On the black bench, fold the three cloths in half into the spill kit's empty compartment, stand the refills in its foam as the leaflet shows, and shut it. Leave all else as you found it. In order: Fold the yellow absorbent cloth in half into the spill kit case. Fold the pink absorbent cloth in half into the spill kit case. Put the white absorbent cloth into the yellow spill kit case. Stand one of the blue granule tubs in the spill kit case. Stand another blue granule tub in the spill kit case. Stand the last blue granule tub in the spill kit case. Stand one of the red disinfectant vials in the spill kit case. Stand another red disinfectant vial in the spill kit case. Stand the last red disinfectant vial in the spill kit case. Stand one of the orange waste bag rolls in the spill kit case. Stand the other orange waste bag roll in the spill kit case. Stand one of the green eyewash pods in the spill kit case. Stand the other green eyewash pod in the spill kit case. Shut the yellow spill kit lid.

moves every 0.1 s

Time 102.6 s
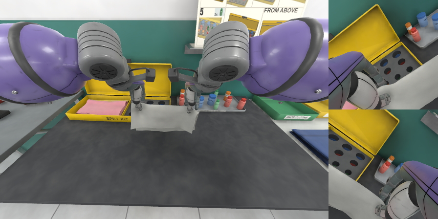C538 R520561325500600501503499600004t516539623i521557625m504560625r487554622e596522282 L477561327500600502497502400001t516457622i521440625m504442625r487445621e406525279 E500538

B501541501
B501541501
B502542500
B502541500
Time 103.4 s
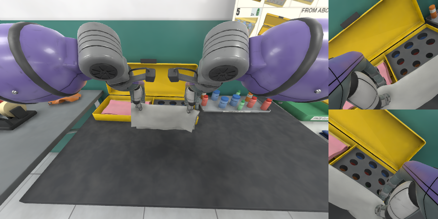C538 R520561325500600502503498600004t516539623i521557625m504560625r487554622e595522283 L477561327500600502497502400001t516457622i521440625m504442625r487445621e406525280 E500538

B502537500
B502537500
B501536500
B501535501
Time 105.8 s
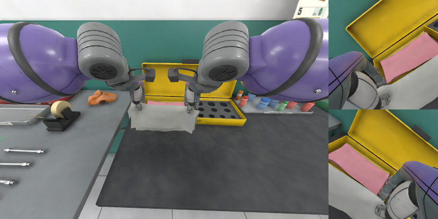C538 R520561325500600502503498600004t516539623i521557625m504560625r487554622e593522283 L477561327500600502497502400001t516457622i521440625m504442625r487445621e403525279 E500538

hold
hold
hold
hold
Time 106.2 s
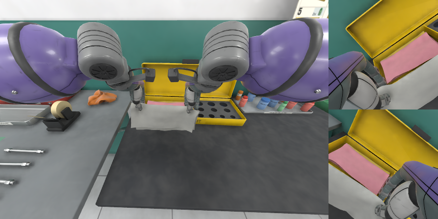C538 R520561325500600502503498600004t516539623i521557625m504560625r487554622e593522283 L477561327500600502497502400001t516457622i521440625m504442625r487445621e403525280 E500538

hold
hold
hold
hold
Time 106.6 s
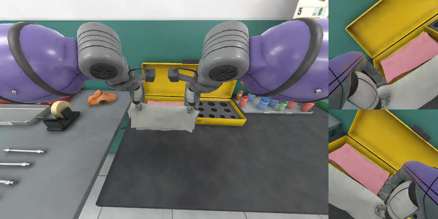C538 R520561325500600502503498600004t516539623i521557625m504560625r487554622e593522283 L477561327500600502497502400001t516457622i521440625m504442625r487445621e403525280 E500538

hold
hold
hold
hold
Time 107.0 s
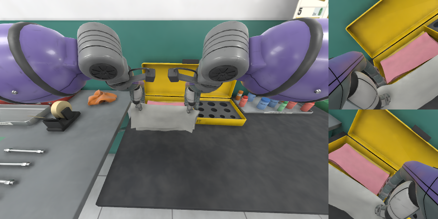C538 R520561325500600502503498600004t516539623i521557625m504560625r487554622e593522283 L477561327500600502497502400001t516457622i521440625m504442625r487445621e403525280 E500538

hold
hold
hold
hold
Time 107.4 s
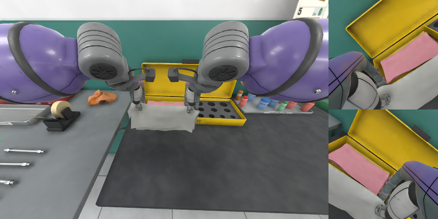C538 R520561325500600502503498600004t516539623i521557625m504560625r487554622e593522283 L477561327500600502497502400001t516457622i521440625m504442625r487445621e403525280 E500538

hold
hold
hold
R500500502 L500500502
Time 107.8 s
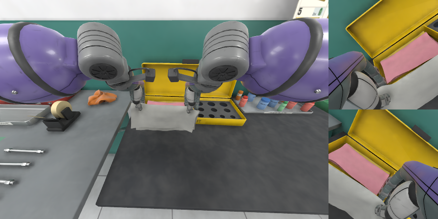C538 R520561325500600502503498600004t516539623i521557625m504560625r487554622e593522283 L477561327500600502497502400001t516457622i521440625m504442625r487445621e403525280 E500538

R502500510 L502501510
R504501519 L504501520
R505501524500501500500 L504502525500501500500
R504501525 L504502525
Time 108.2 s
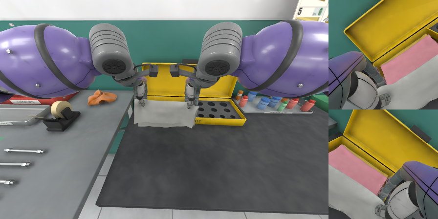C538 R522561333500600501504499600004t516539623i521557625m504560625r487554622e592523283 L478562335500600502496502400001t516457622i521440625m504442625r487445621e406525282 E500538

R504501524 L504502524
R504501524501501500500 L504501525
R504501524 L504502525
R503502524 L503502524
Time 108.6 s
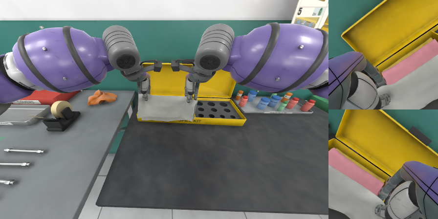C538 R523562343500600502505498600004t516539623i521557625m504560625r487554622e590524285 L479562345500600502496502400001t516457622i521440625m504442625r487445621e411526285 E500538

R502502524 L502503523
R502502524500500500500 L502503524
R502502524 L502503524
R502503522 L502503522
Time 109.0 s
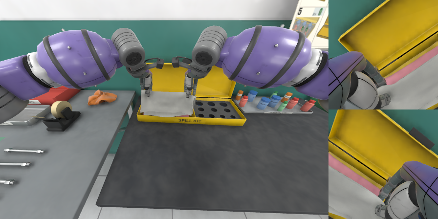C538 R524563354500600501505499600004t516539623i521557625m504560625r487554622e586525288 L480564356500600501496502400001t516457622i521440625m504442625r487445621e416527288 E500538

R501506517 L501505518
R501509512 L500508513
R500510510 L500510510
R500510509 L500511509
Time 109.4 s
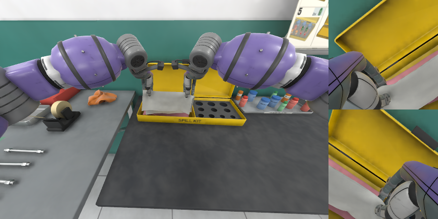C538 R524567360500600501505499600004t516539623i521557625m504560625r487554622e584527289 L480567362500600502496502400001t516457622i521440625m504442625r487445621e419529290 E500538

R500512506 L500512505
R500513502 L500513501
R500514500 L500514500
R500513499 L500513500
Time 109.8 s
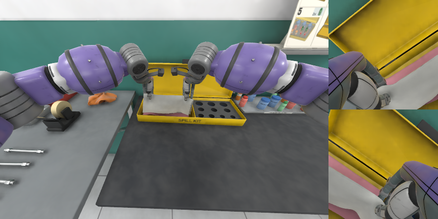C538 R524572361500600501505499600004t516539623i521557625m504560625r487554622e583529290 L480573363500600502496502400001t516457622i521440625m504442625r487445621e420532290 E500538

R500508500 L500508500
R500503500
L500500500
hold
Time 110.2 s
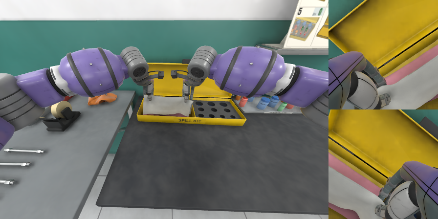C538 R524574361500600502505498600004t516539623i521557625m504560625r487554622e584530290 L480574363500600502496502400001t516457622i521440625m504442625r487445621e420533290 E500538

hold
hold
hold
hold
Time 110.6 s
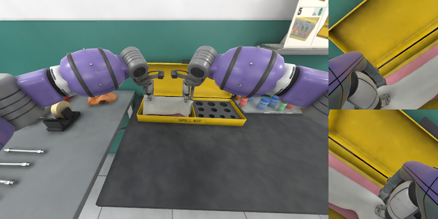C538 R524574361500600502505498600004t516539623i521557625m504560625r487554622e584530290 L480574363500600502496502400001t516457622i521440625m504442625r487445621e420533290 E500538

hold
hold
hold
hold
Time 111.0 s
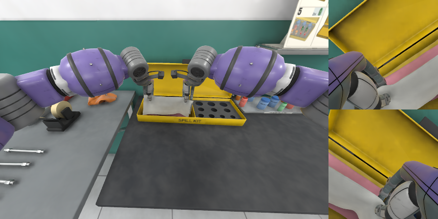C538 R524574361500600502505498600004t516539623i521557625m504560625r487554622e584530290 L480574363500600502496502400001t516457622i521440625m504442625r487445621e420533290 E500538

hold
hold
hold
hold
R500498499 L500498499
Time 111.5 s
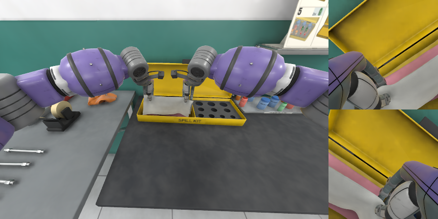C538 R524574361500600502505498600004t516539623i521557625m504560625r487554622e584530290 L480574363500600502496502400001t516457622i521440625m504442625r487445621e420533290 E500538

R500497498 L500496498
R500496498 L499494498
R500496498 L500494498
R500496498 L500495498
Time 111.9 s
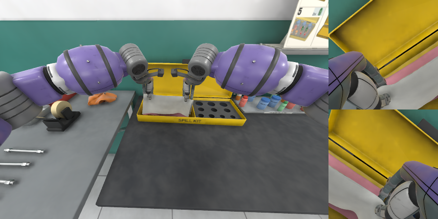C538 R524572360500600502505498600004t516539623i521557625m504560625r487554622e584530289 L480572362500600502496502400001t516457622i521440625m504442625r487445621e419532290 E500538

R500496499 L500496498
L500497499
R500499500
hold
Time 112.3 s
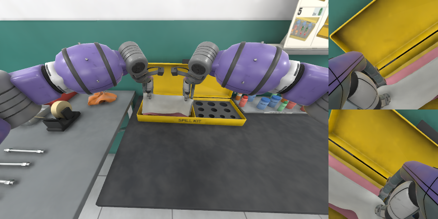C538 R524571360500600502505498600004t516539623i521557625m504560625r487554622e584529289 L480571362500600502496502400001t516457622i521440625m504442625r487445621e419531290 E500538

hold
hold
hold
hold
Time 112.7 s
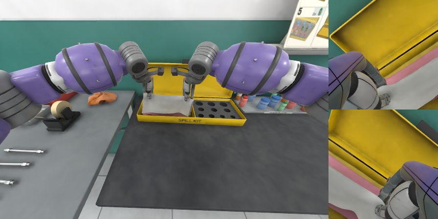C538 R524571360500600502505498600004t516539623i521557625m504560625r487554622e584529289 L480571362500600502496502400001t516457622i521440625m504442625r487445621e419531290 E500538

hold
hold
hold
hold
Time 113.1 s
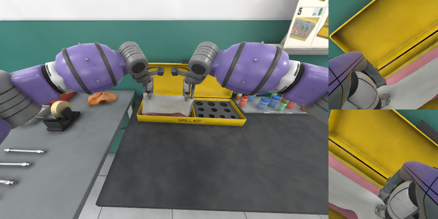C538 R524571360500600502505498600004t516539623i521557625m504560625r487554622e584529289 L480571362500600502496502400001t516457622i521440625m504442625r487445621e419531290 E500538

hold
R500503498 L499501498
R500506496 L499502496
R500507495 L499503496
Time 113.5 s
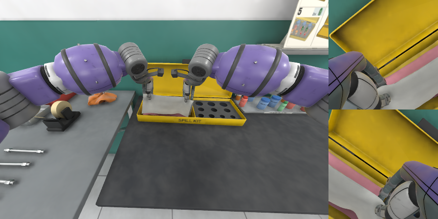C538 R524573358500600502505498600004t516539623i521557625m504560625r487554622e585530289 L480571360500600502496502400001t516457622i521440625m504442625r487445621e418531290 E500538

R499507496 L499503497
R499508499 L500505498
R500508501 L500507500
R500508502 L500508502
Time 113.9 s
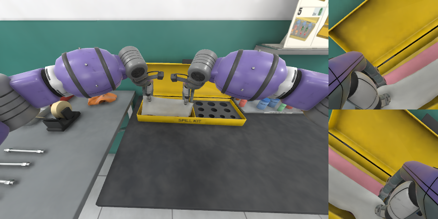C538 R524576358500600502505498600004t516539623i521557625m504560625r487554622e585531289 L480574360500600502496502400001t516457622i521440625m504442625r487445621e418532289 E500538

R500507502 L500507503
R500506505 L500505506
R500504509 L500503509
R500503511 L500503511
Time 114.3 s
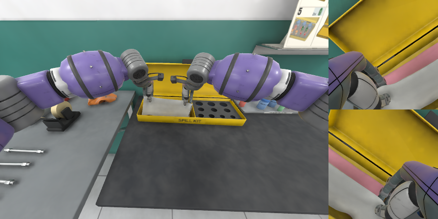C538 R524578361500600501505499600004t516539623i521557625m504560625r487554622e584533290 L480576363500600502496502400001t516457622i521440625m504442625r487445621e419533290 E500538

R500502510 L500503511
R500502510 L500502511
R500502510 L500502510
R500504510 L500504510
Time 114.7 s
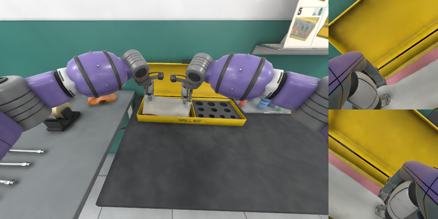C538 R524579365500600501505499600004t516539623i521557625m504560625r487554622e581533291 L480577367500600502496502400001t516457622i521440625m504442625r487445621e422534291 E500538

R500505510 L500506510
R500506510 L500506510
R501505509 L500506510
R501505509 L500506510
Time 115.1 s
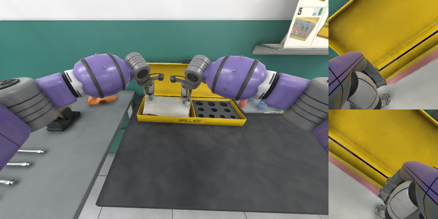C538 R524581369500600501505499600004t516539623i521557625m504560625r487554622e579534292 L480580372500600502496502400001t516457622i521440625m504442625r487445621e425535292 E500538

R500506509 L500507510
R500508510 L500509511
R500508511 L500510512
R500509512 L500510512
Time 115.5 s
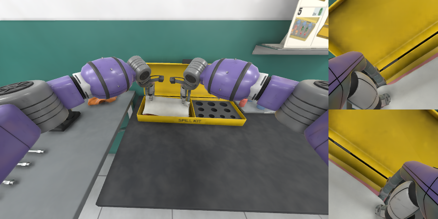C538 R524584373500600501505499600004t516539623i521557625m504560625r487554622e576536293 L480583376500600502496502400001t516457622i521440625m504442625r487445621e429537294 E500538

R500509511 L501510512
R500509510 L500510511
R500508509 L500509509
R500507508 L500509508
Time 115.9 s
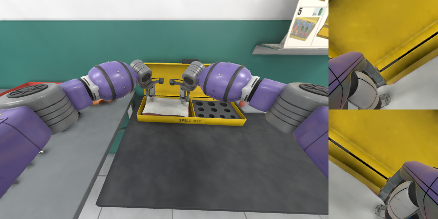C538 R524588378500600501505499600004t516539623i521557625m504560625r487554622e572538295 L480588381500600502496502400001t516457622i521440625m504442625r487445621e433539295 E500538

R500506507 L500508508
R500504504
L500501502
R500500500
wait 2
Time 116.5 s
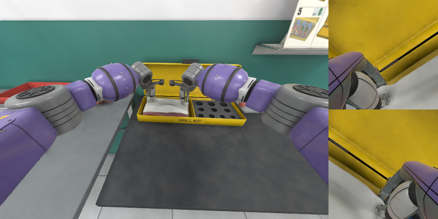C538 R524590380500600502505498600004t516539623i521557625m504560625r487554622e570539295 L480589383500600502496502400001t516457622i521440625m504442625r487445621e436540295 E500538

hold
R500500503 L500500502
R500500505 L500500504
R500500506 L500500505
R500500506 L500500504
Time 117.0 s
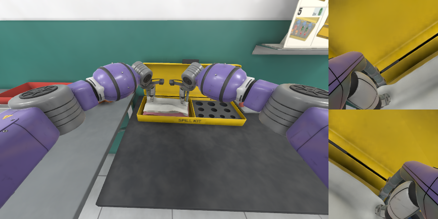C538 R524590381500600502505498600004t516539623i521557625m504560625r487554622e568539296 L480589384500600502496502400001t516457622i521440625m504442625r487445621e438540295 E500538

R500500504
L500500501
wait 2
Li500510497
Rt500509496i499495498m500498498r500503500 Lt500495498i500506498m500501499r500497500
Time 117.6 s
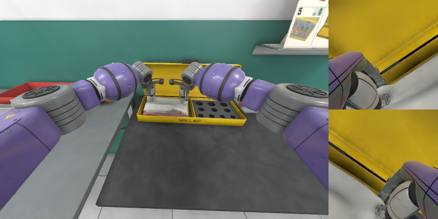C538 R524590382500600502505498600004t516539623i521557625m504560625r487554622e567539296 L480589385500600502496502400002t516457622i521440625m504442625r487445621e438540296 E500538

Rt499496500i499504500m500504500r500510500 L500499500t499508501i500498500m500495500r500491500
Rt499487501i500510500m500508500r500512500 Lt499516502i500493500m500491500r500490500
Rt499486502i500511501m500508501r500510500 Lt499517503i500492501m500491501r500490500
Rm500505500r500506500 Lt499511502m500495501
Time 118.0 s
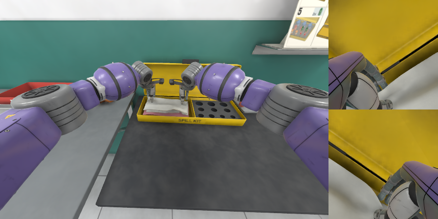C538 R524590382500600502505498600023t515529624i521566625m504567625r487566622e567539296 L480589385500600502496502400022t515471624i521434625m504433625r487434621e438540296 E500538

Ri500502500 Lt500504500i500498500
Rt500499500
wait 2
Rm500499500
R500499501
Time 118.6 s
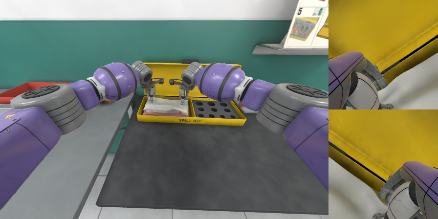C538 R524590382500600502505498600028t515525625i521568625m504568625r487568622e567539296 L480589385500600502496502400028t515475624i521432625m504432625r487431621e438540296 E500538

L500500501
hold
L501499500
hold
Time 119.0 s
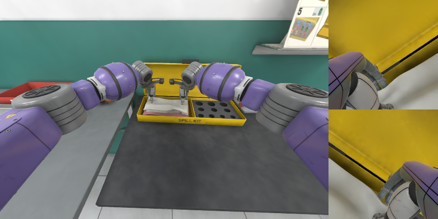C538 R524589383500600502505498600028t515525625i521568625m504568625r487568622e567539296 L480589385500600502496502400028t515475624i521432625m504432625r487431621e439540296 E500538

R500498500 L500498500
R500494500 L500494501
R500489500 L500489501
R500486500 L500487500
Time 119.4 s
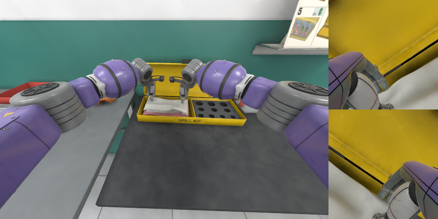C538 R524586383500600502505498600028t515525625i521568625m504568625r487568622e567538296 L480586385500600502496502400028t515475624i521432625m504432625r487431621e439539296 E500538

R500486500 L500487499
R500486500 L499487500
R500486499t500498500i500503500m500503500r500503500 L500486498t500503500i500496500m500496500r500497500
R500481491t500493500i500507500m500507500r500507500 L500481489t500507500i500493500m500493500r500493500
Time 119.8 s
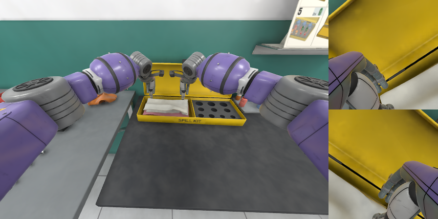C538 R524581382500600502505498600029t515525625i521569625m504569625r487569622e567535296 L480581385500600502496502400030t515476624i521431625m504431625r487430621e438536296 E500538

R501476481500499500500 L500477479
R501473476m500504500 L500474474500499500500
R500474475500499500500 L500475473t500502500i500498500m500498500r500498500
R500481473499499500500t500494500i500506500m500506500r500506500 L500480471499499500500t500507500i500493500m500493500r500494500
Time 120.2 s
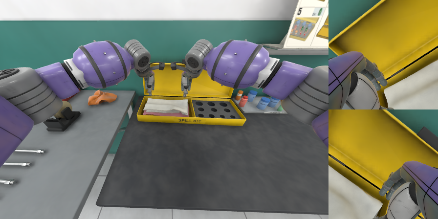C538 R524569372500600503503497600042t515518625i521575625m504575625r487576622e575530293 L480569374500600503497503400043t515482624i521424625m504424625r487423621e429531293 E500538

R500485470499499500500t500491500i500509500m500509500r500509500 L499485468t500509500i500491500m500491500r500491500
R500488468i500508500e519489490 L499488467
R500488468500499500500 L500489466499499500500
R500489468 L500489466
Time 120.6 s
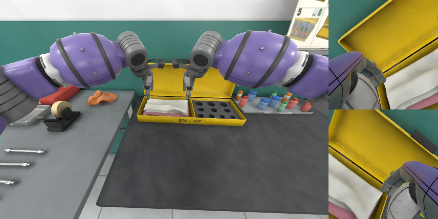C538 R524564359500600503502497600059t515510625i521584625m504584625r487584622e584526289 L480565359500600503498503400059t515490624i521416625m504416625r487415621e420528290 E500538

R500490469499499500500 L500490468
R500493481 L500493480
R500498494 L500498493
hold
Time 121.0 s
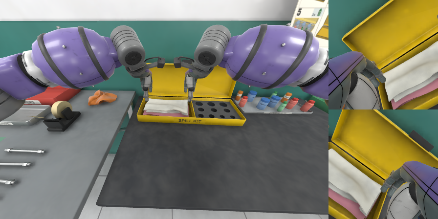C538 R524562352500600502501498600060t515510625i521584625m504584625r487584622e588524287 L480562352500600502498502400060t515491624i521416625m504416625r487415621e415526288 E500538

hold
R509501496t500498500i500502500m500502500r500502500 L488499487
R519502491499501500500t500493500i500507500m500508500r500508500 L475498475
R524503489t500487500i500512500m500513500r500513500 L469497470500499500500
